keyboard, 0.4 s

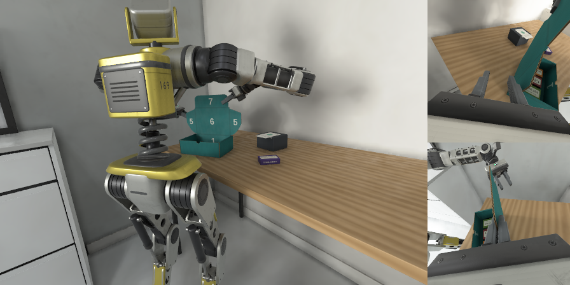R 52 66 1099, -76 50 41, 48 0 88, 2. L -149 159 1262, 86 50 -13, -15 0 -99, 40. Base. Camera 326, -2 25 97, 100 6 0

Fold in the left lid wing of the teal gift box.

R> x2 L> a5 r1 s23 e8 z13
